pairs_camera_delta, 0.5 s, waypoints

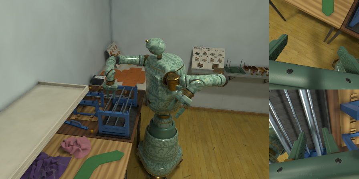R -188 61 1626, -1 89 47, -99 -8 13, 36. L 228 131 1205, -61 78 15, -17 -31 93, 110. Base. Camera 1004, 2 -89 -46

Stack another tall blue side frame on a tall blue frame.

R: position x=+1 y=-36 z=-18 | L: position x=+0 y=+0 z=+0
